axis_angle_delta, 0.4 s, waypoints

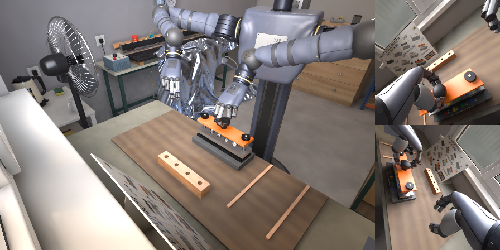R 443 -238 180, 0 1 -100, 87 50 1, 36, tips 15 21 125, 24 72 125, 6 72 125, -10 40 66, -22 40 59. L 459 -10 152, 0 0 -100, -99 15 1, 33, tips 15 -24 124, 23 -71 125, 6 -72 125, -9 -39 60, -21 -40 54. Base. Camera 1083 280 596, -67 -48 -57, -58 81 -1

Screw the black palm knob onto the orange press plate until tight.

right position: 0.0 0.0 0.0; rotation: -1.00 -0.07 -0.03 0.1; gripper: 3.6; thumb: 0.0 0.0 0.0; index: 0.0 0.0 0.0; middle: 0.1 0.0 0.0; ring: 0.0 0.0 0.0; little: 0.0 0.0 0.0
left position: -0.2 0.1 -0.1; rotation: -0.01 0.01 -1.00 43.0; gripper: 1.8; thumb: 0.0 -1.6 -0.3; index: -0.1 0.9 -0.2; middle: 0.0 0.7 -0.2; ring: 0.0 -0.1 -0.3; little: 0.0 -0.1 -0.2
base: 0.0 0.0 0.0
